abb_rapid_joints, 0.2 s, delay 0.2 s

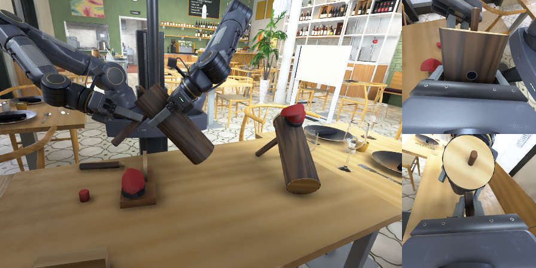R joints 61 44 58 113 28 35 -143, 466 -118 992, 28 90 -32, 87 -11 47, 19. L joints -8 44 12 88 23 59 78, 452 -63 987, -26 -68 -68, -94 34 2, 90. Torso joints 504. Base. Camera 1088 -156 1188, -87 32 -36, 33 94 5
T_ROB_R: MoveAbsJ [60.6,44.2,58.0,112.9,28.0,35.4,-143.3], vmax, fine, tool0;
T_ROB_R: g_MoveTo 19.1;
T_ROB_L: MoveAbsJ [-8.5,43.6,12.4,88.0,23.0,58.5,77.9], vmax, fine, tool0;
T_ROB_L: g_MoveTo 89.9;
Set_torso [504.3];
Set_base [0.0,0.0,0.0];

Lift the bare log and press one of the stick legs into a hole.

T_ROB_R: MoveAbsJ [60.6,45.7,56.2,111.3,28.1,37.9,-145.2], vmax, fine, tool0;
T_ROB_R: g_MoveTo 0.4;
T_ROB_L: MoveAbsJ [-10.0,43.8,11.5,87.9,22.2,57.6,79.7], vmax, fine, tool0;
T_ROB_L: g_MoveTo 79.8;
Set_base [0.1,0.1,0.0];
